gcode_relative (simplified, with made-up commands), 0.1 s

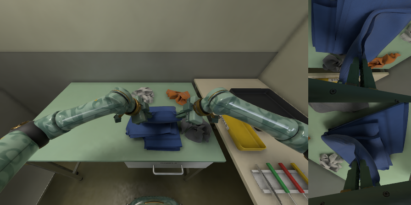R 464 -124 969, 35 46 -81, -94 20 -28, 5. L 467 24 968, 35 -45 -82, 93 21 29, 5. Base. Head 0 45. Camera 147 0 1378, 71 0 -71, 0 -100 0

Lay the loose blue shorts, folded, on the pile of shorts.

T1 G91 G1 X-6.9 Y0.0 Z-9.1 A0.1 B-0.6 C-0.2 S4.3
T2 G91 G1 X-6.8 Y0.1 Z-9.4 A-0.1 B-0.5 C0.0 S4.8
